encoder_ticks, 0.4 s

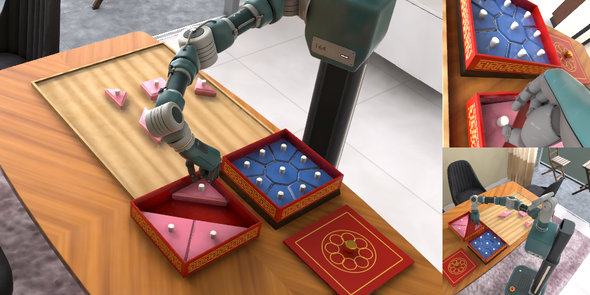R joints 76 21 -73 46 109 -95 -99, 613 -83 816, 1 0 -100, -55 83 0, 12, tips 15 28 124, 15 66 125, 7 43 70, -10 40 62, -21 40 56. Torso joints 590. Base. Camera 1622 486 1909, -68 -35 -65, -53 84 9
2913,2288,1217,2574,3286,968,922,12,15,28,124,15,66,125,7,43,70,-10,40,62,-21,40,56,590,0,0,2048

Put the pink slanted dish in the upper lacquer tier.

2909,2444,1232,2765,3323,1009,1063,13,15,26,124,15,67,125,7,44,73,-10,40,66,-22,40,58,590,0,0,2048
